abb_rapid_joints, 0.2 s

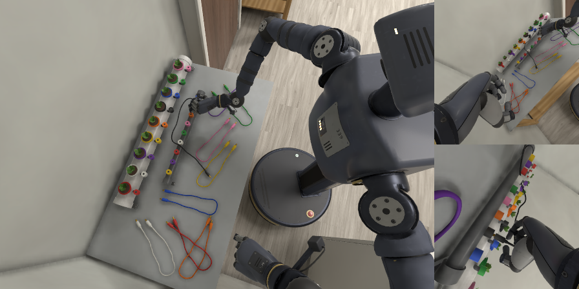R joints 34 57 -88 94 -55 -61 47, 544 -371 102, 71 -68 -18, 69 72 0, 7, tips 16 31 106, 18 61 107, 6 45 63, -10 43 56, -22 42 51. L joints 55 93 -39 134 100 -63 4, 381 282 402, 0 0 -100, -77 64 0, 11, tips 17 -29 106, 17 -66 108, 6 -43 74, -10 -40 66, -22 -39 60. Torso joints 781. Base. Camera 429 223 1106, 2 -33 -94, -99 11 -5
T_ROB_R: MoveAbsJ [34.0,56.6,-87.7,94.2,-55.3,-60.6,46.9], vmax, fine, tool0;
T_ROB_R: g_MoveTo 6.7;
T_ROB_R: Set_thumb [16.3,31.5,105.9];
T_ROB_R: Set_index [18.2,61.1,107.0];
T_ROB_R: Set_middle [6.4,45.3,62.7];
T_ROB_R: Set_ring [-10.3,43.1,56.0];
T_ROB_R: Set_little [-22.0,41.7,51.3];
T_ROB_L: MoveAbsJ [55.5,92.8,-39.3,134.4,100.2,-63.4,3.8], vmax, fine, tool0;
T_ROB_L: g_MoveTo 11.1;
T_ROB_L: Set_thumb [17.3,-28.6,106.3];
T_ROB_L: Set_index [17.4,-65.9,107.6];
T_ROB_L: Set_middle [6.2,-43.5,74.2];
T_ROB_L: Set_ring [-9.9,-40.0,65.6];
T_ROB_L: Set_little [-21.7,-39.0,59.8];
Set_torso [781.4];
Set_base [0.0,0.0,0.0];

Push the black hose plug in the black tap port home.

T_ROB_R: MoveAbsJ [34.0,56.6,-87.6,94.4,-55.3,-60.6,46.9], vmax, fine, tool0;
T_ROB_R: g_MoveTo 6.0;
T_ROB_R: Set_thumb [17.3,31.5,105.9];
T_ROB_R: Set_index [18.2,62.0,107.0];
T_ROB_R: Set_middle [6.4,44.3,68.7];
T_ROB_R: Set_ring [-10.3,40.0,59.0];
T_ROB_R: Set_little [-21.0,39.7,54.3];
T_ROB_L: Set_thumb [17.3,-28.5,106.3];
T_ROB_L: Set_index [17.3,-66.2,107.6];
T_ROB_L: Set_middle [6.4,-43.4,74.7];
T_ROB_L: Set_ring [-10.0,-40.1,65.7];
T_ROB_L: Set_little [-21.4,-39.0,60.1];
